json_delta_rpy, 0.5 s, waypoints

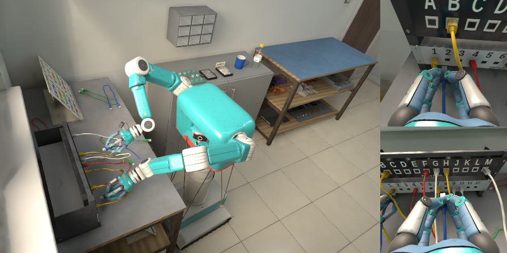R 571 -103 177, 92 -8 -37, -33 -67 -67, 5, tips 0 -3 121, 6 0 122, 0 16 122, -15 0 122. L 658 91 93, 92 -3 -40, 27 -68 68, 4, tips 0 4 121, 6 0 123, 0 -14 122, -17 0 122. Base. Camera 876 798 1164, -50 -57 -66, -82 55 14

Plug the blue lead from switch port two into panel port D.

{"right": {"position": {"x": -0.1, "y": -0.1, "z": 0.2}, "grip": 0.00, "thumb": {"thumb_x": 0.0, "thumb_y": 21.2, "thumb_z": -17.8}, "index": {"index_x": -34.4, "index_y": 0.0, "index_z": -33.0}, "middle": {"middle_x": 0.0, "middle_y": -33.5, "middle_z": -26.5}, "ring": {"ring_x": 33.9, "ring_y": 0.0, "ring_z": -26.5}}, "left": {"position": {"x": 4.6, "y": -0.3, "z": -9.5}, "rotation": {"roll": 0.0, "pitch": 0.0, "yaw": -0.1}, "grip": 0.00, "thumb": {"thumb_x": 0.0, "thumb_y": -16.2, "thumb_z": -11.2}, "index": {"index_x": -27.1, "index_y": 0.0, "index_z": -21.1}, "middle": {"middle_x": 0.0, "middle_y": 26.0, "middle_z": -18.0}, "ring": {"ring_x": 27.0, "ring_y": 0.0, "ring_z": -17.0}}}
